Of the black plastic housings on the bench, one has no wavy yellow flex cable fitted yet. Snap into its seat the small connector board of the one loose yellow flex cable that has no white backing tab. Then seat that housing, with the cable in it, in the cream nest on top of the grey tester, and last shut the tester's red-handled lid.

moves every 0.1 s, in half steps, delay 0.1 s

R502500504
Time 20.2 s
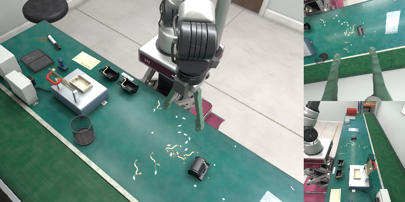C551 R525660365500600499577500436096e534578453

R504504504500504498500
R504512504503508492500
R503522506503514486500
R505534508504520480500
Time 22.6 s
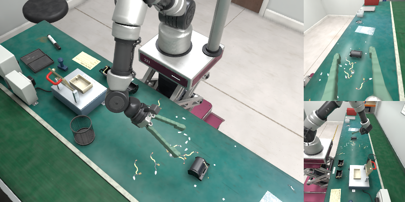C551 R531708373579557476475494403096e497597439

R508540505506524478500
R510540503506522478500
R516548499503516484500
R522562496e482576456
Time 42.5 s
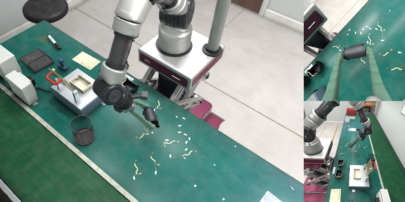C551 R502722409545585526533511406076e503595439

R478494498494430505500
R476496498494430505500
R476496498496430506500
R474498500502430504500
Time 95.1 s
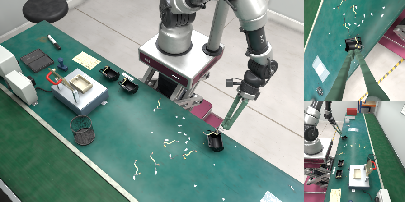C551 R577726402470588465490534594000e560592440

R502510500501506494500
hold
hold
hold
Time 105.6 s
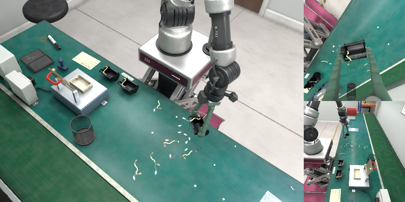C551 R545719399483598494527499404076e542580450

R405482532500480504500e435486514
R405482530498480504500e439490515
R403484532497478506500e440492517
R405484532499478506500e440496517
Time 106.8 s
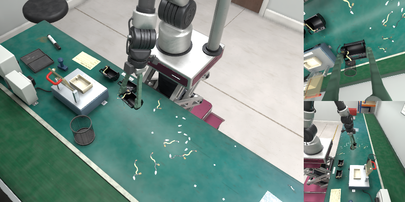C551 R481709421482597482568499427076e512569477

R409494550500494502500
R411496553500494502500
R411500555500494502500
R411498557500494502500e412526541
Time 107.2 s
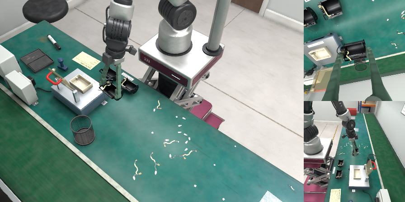C551 R461708431482597481572500431076e501569486

R413498561500496502500e414530547
R411498561498496502500e420532547
R411500559498494502500
R415500557500494502500
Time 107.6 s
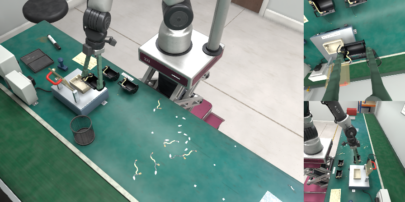C551 R442709443482596480575500434076e488573499

R429504550
R449510538500498502500
R470520524
R489524511
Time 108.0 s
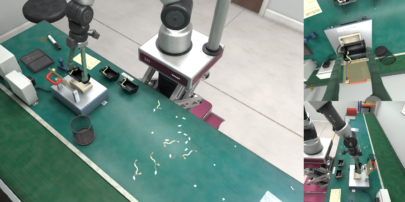C551 R426711453482596479577501437076e478578510

R500516504500500500500
hold
hold
hold
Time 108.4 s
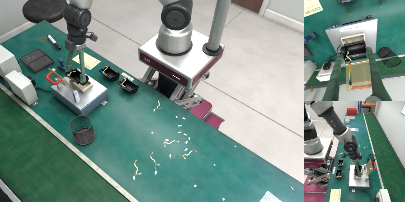C551 R424715454482596479578501437076e475580509

hold
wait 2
R500496504
hold
hold
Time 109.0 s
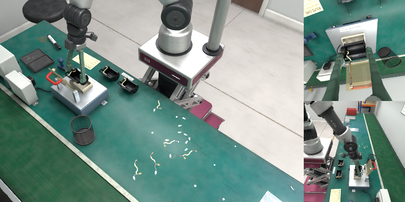C551 R424714454482596479577501437076e475580509

R502496502
hold
R502498502
R504508504500500498500
R506516504502500498500
R506520503
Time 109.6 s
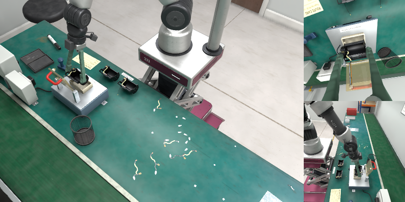C551 R425715454483596479577500437076e475580509

R504522500
R504520500
R504518500
R504516502
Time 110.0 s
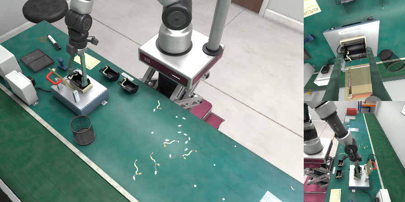C551 R425720454483596480578501437076e472582505

R502512502
R500506504
hold
hold
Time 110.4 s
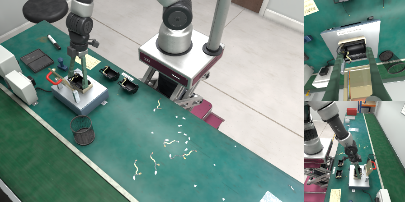C551 R425722454483596480578501437076e471583503

R502502504
R501500506500502500510
R502500504500502500503
R502498502500500500513
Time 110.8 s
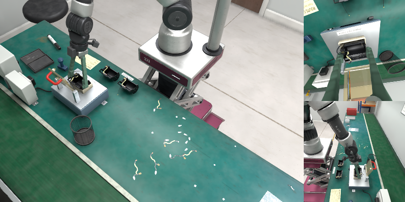C551 R426723454483596480577501437079e471583503

hold
hold
hold
R500496502
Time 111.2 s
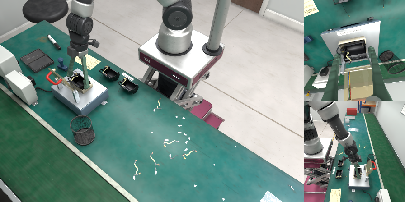C551 R426723454483596480577501437092e471583503

R503484506
R505472508
R507464511
R509462509
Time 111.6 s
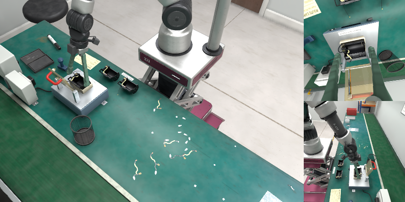C551 R426719455483596480577501437092e473581505

R507464509
R507470509
R503482506
hold
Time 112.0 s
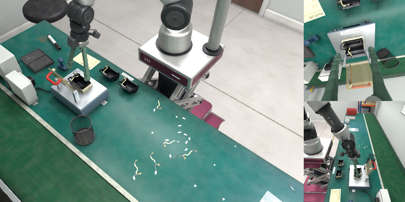C551 R427712456482596480577501436092e478578510

hold
hold
R502496502
hold
hold
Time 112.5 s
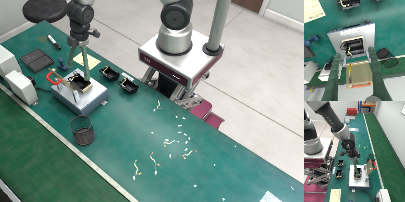C551 R427712456483596480577501436092e479578511

hold
R500492502502492502460
R498484500502484504460
R496476496503478508460
R494470496505470510468e488508499
R493466493505466512500e488510505
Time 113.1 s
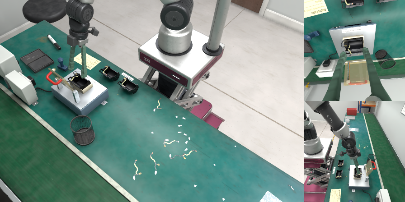C551 R427709455481596480583505445051e480577512

R493466493503466512500
R495466494503466512500
R495466492505464512500
R493466493505464512500
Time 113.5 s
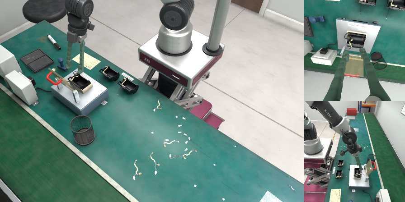C551 R425703453478595479594515468036e484576515

R492466495505466512500
R495466494505466512500
R495466494505464512500
R495466494503464512500
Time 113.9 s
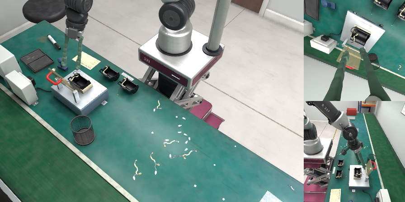C551 R423696451474594477597525495036e486575519

R493468493503466512500
R493470491505466512500
R493472489505464512500
R491474489503464512500
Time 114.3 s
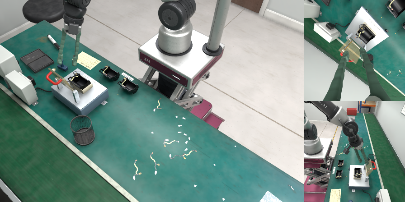C551 R421690449472592474591534522036e487575523

R489476487503464512500e449530510
R484478479505466512500e442534503
R474480470505466512500e434538492
R471486463505466512500
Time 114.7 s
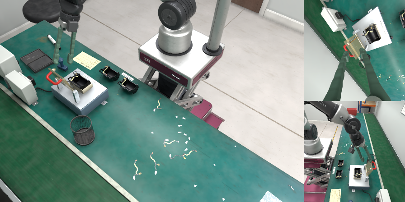C551 R418685445471591470579540547036e484578528

R469492461503466512500
R473500468503472510500
R478508474501478508500
R484518479499488506500
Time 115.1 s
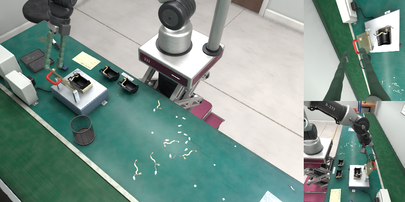C551 R411684436472590466561544566036e474584528

R487526485
R489526489500500502500
R493524491
R500520500
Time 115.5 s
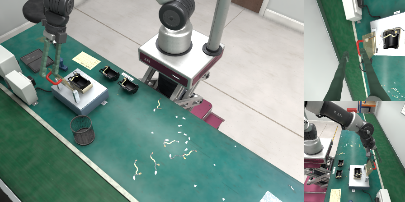C551 R408690432471589465556545569036e468588525

R509514511498500502500
R518510524494500503500
R531506541492500503500
R538508549490500505500
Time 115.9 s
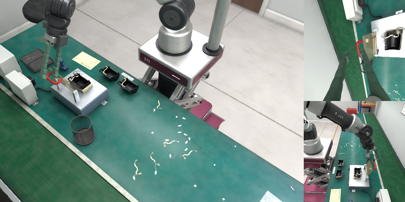C551 R409691432469588463555548569033e470586525

R536514547486500505500
R532520545482498504500
R531524541478496504500
R527528538477494506500
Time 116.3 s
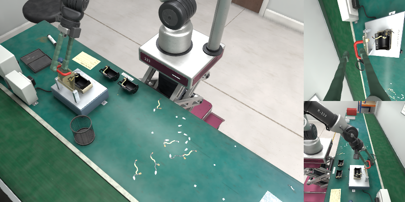C551 R417690442467583455552555565035e480581532

R523528534477490508500
R529520533481488510500
R529522539481488510500
R521530534483488513500
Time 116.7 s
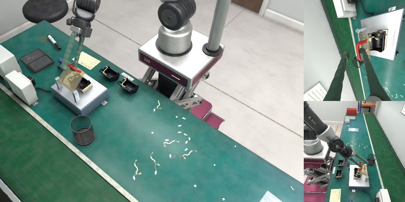C551 R423697448467574441545567559036e485577527

R518536528485488515500
R514532521489490515500
R509526517493494511500
R507520511493498509500
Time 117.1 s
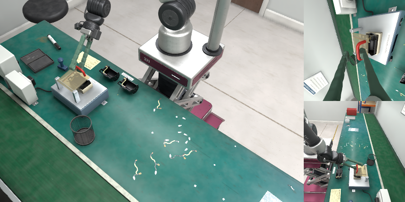C551 R427704454465562430532578554036e477583530

R505516506493500509500
hold
R502502504
hold
